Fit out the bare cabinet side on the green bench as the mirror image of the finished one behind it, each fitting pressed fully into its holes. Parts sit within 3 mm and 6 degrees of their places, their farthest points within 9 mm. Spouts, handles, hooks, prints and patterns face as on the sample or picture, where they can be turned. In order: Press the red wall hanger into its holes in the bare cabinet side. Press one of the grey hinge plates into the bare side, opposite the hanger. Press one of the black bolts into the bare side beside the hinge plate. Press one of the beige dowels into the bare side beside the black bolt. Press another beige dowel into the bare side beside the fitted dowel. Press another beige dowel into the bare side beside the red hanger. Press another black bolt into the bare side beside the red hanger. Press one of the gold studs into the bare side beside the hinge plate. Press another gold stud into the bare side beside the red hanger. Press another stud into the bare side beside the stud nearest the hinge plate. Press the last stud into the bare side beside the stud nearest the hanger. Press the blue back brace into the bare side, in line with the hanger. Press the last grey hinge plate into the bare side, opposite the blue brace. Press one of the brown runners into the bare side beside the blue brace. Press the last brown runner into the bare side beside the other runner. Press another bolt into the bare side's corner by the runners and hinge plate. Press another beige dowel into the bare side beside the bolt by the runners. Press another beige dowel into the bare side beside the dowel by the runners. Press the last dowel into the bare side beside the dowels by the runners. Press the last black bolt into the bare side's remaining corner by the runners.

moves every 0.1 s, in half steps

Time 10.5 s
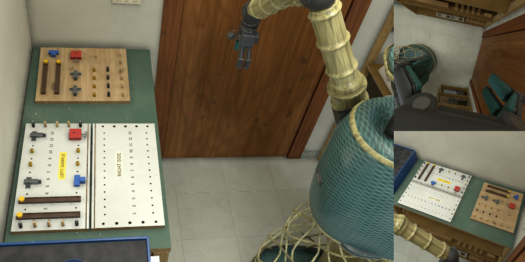C546 R592810652501600500498500600112e615673564

hold
R491500484500496500500
R475500459500488500500
R460498435500482500500
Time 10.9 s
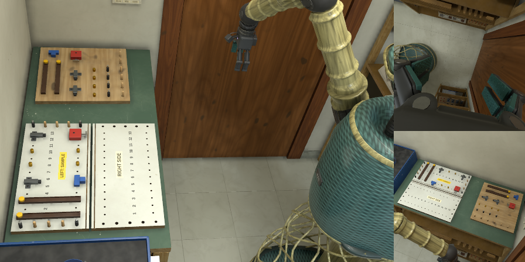C546 R589810647501600500492500600112e616672561

R451498419500478500500e504498441
R448498412500476500500e504500436
R445500412500476500500e509500441
R446500413498474501500e511500446
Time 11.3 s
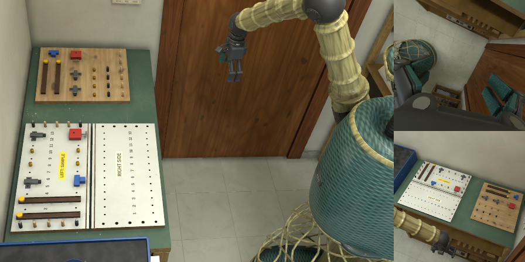C546 R577810628501600501474500597112e617672548

R446498413498474501500e511502449
R445498412499476503500e511502449
R445498412499476503500e510502451
R447498415498476501500e509504458
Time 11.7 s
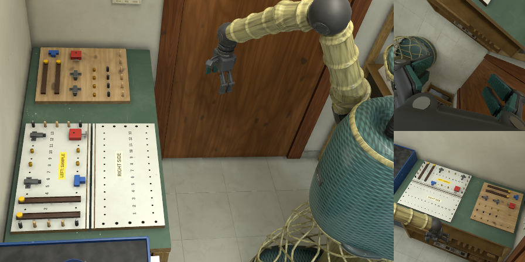C546 R565810609501600501456499590112e618673535

R450500420498476501500e518494483
R455500431498480501500e521488505
R465498444498484501500
R473498460498488501500
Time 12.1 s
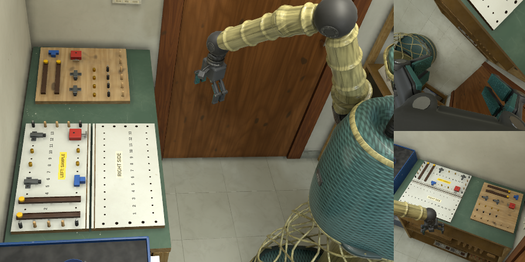C546 R556810595501600501444500583112e621673531

R482498471498492501500
R491498484498496501500
R497500495
R500500500
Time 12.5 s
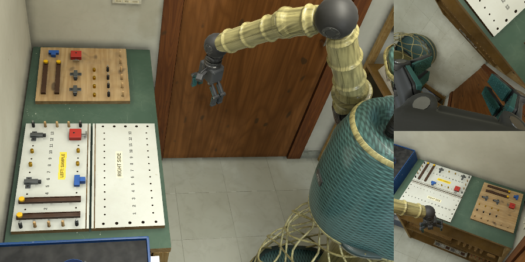C546 R554810592500600500442500581112e622673531

hold
hold
hold
hold
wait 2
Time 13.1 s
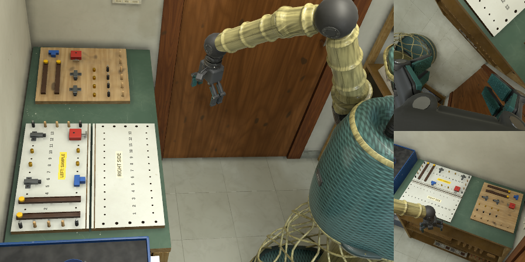C546 R554810592500600500442500581112e622672531

Re506492519
Re514484538
Re515482544
hold
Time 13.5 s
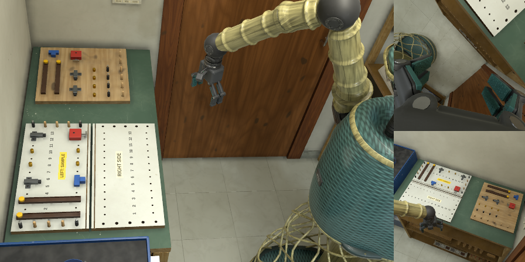C546 R555810592500600500442500581112e624670537

hold
hold
B500500498
B500500489
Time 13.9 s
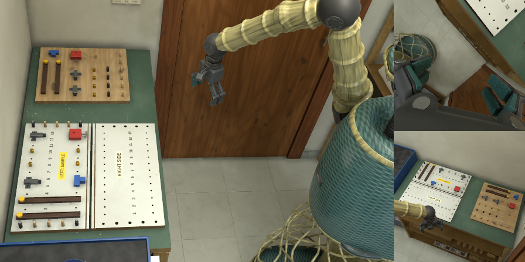C546 R555810593500600500442500582112e624669538

B500500475
R502500504 B500500461
B500500449
B500500439
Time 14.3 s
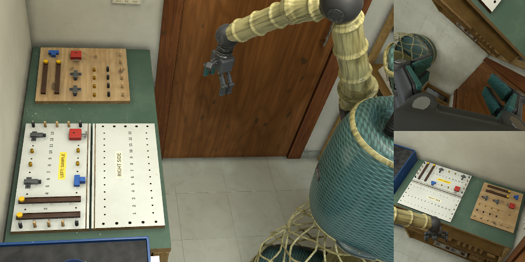C546 R568810611500600500453500588112e628670547

R503498501 B500500433
B500500428
B500500428
B500500431
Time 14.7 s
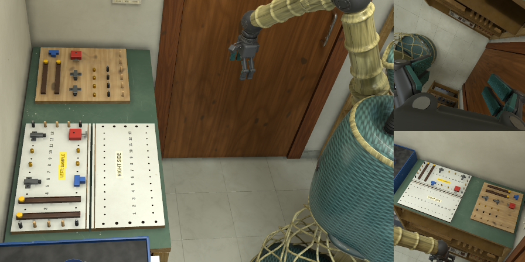C546 R594810638500600500474500596112e639669561

B500500437
B500500446
R499500498 B500500457
B500500470
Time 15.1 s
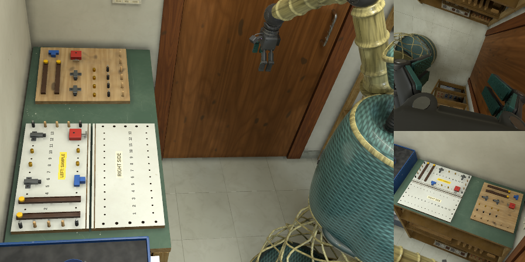C546 R615810653500600500489500599112e649669571

R496500497 B500500485
R495500496 B503500496
B511500500
B521500501
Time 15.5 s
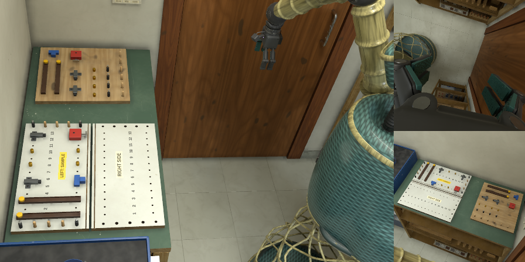C546 R615810655500600500490500600112e649669573

B532500501
B541500500
B549500500
B556500500
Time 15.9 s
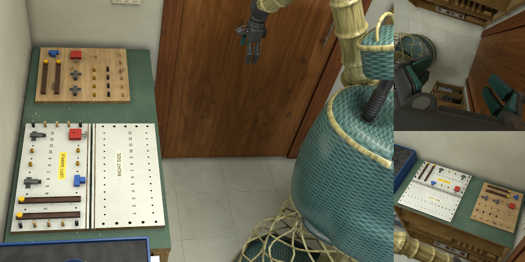C546 R598810664500600500490500600112e634669581

B562500500
B566500500
B566500500
B566500500
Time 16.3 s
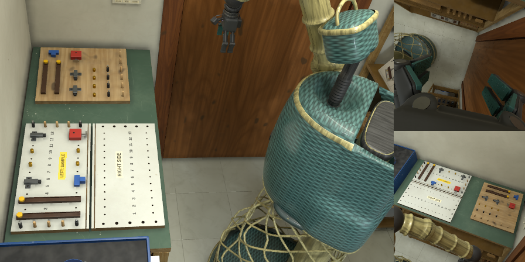C546 R573810678500600500490500600112e610669595

B564500501
R500498500 B560500501
B553500500
B546500500
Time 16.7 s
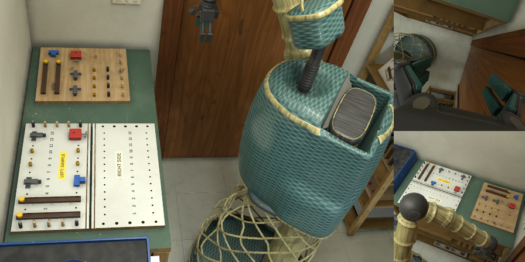C546 R550810690500600500490500600112e586670607

B537500500
B527500500
B517500500
B507500501
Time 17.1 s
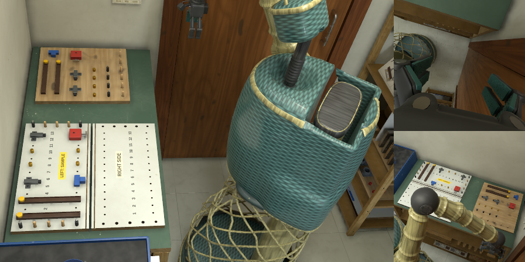C546 R541810695500600500490500599112e575670613

B501500509
B499500523
R496500497 B499500538
B500500550
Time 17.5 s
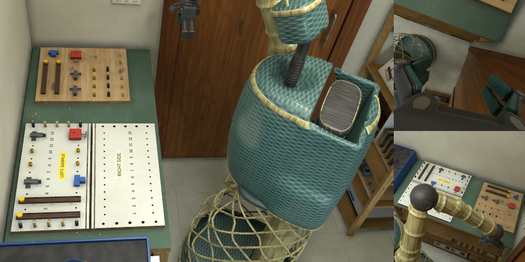C546 R529810687500600500482500598112e571669610

R496500497 B500500560
B500500567
R501498497 B500500571
B500500570
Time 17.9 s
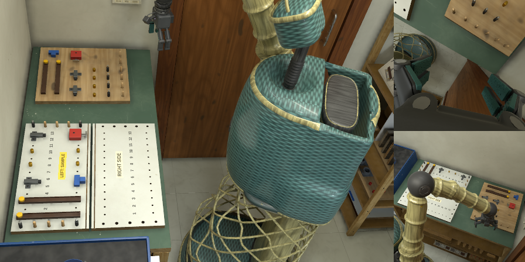C546 R502810664500600500462500592112e559670598

R499500498 B500500567
B500500560
B500500550
B500500537
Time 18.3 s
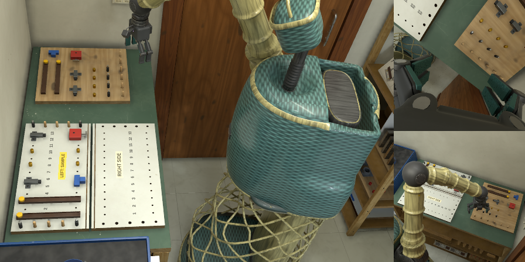C546 R484810641500600500447500585112e551670585

R504500503 B500500522
hold
R503498505
hold
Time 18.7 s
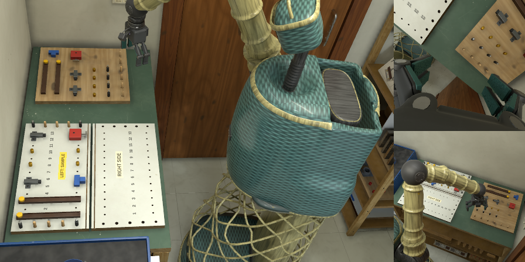C546 R482810639500600500445500583112e550669582

hold
hold
R500502500
R500512500e500512500
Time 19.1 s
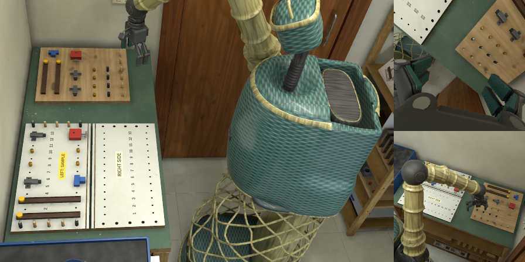C546 R482810639500600500445500583112e550669582

R500528500e502530499
R502542499e500542500
R500550500e495544503
R500548500e495542503
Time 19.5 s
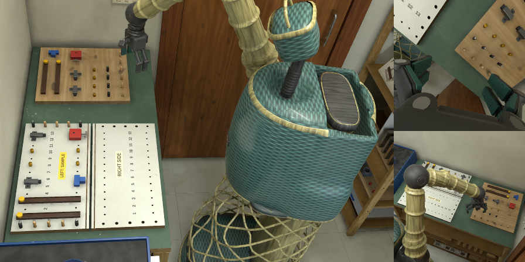C546 R482820639500600500445500583112e549677583

R500542500e498540501
R501536497e502538499
R501526497e507536496
R502514499e509524495
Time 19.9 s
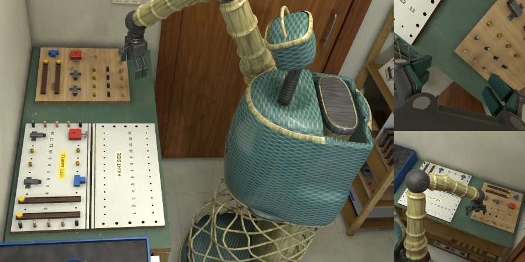C546 R482827639500600500445500583112e549686583

R500502500
hold
hold
hold
